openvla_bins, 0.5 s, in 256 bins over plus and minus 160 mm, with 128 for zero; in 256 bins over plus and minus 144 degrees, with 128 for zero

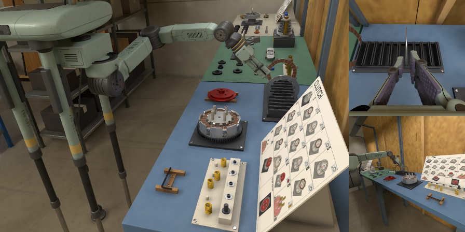R 387 -191 1199, 73 67 13, -29 48 -83, 13. Base. Camera 605, -8 -87 -49

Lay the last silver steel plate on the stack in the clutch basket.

129 129 129 128 128 128 28 128 128 128
